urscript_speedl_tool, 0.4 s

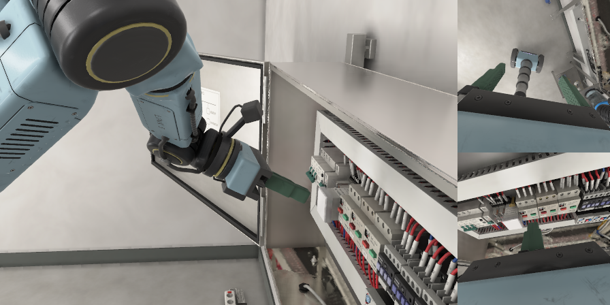R 109 254 590, 88 47 8, 10 -2 -100, 0. L -227 131 846, 0 100 0, 75 0 -66, 110. Camera 1548, 0 30 95, 100 0 0

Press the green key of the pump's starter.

speedl(in_tool([-0.003, -0.007, 0.025, -0.05, 0.10, 0.07]), a=5) # right
rq_move(255) # right
speedl(in_tool([0.000, 0.000, 0.000, 0.00, 0.00, 0.00]), a=5) # left
rq_move(0) # left
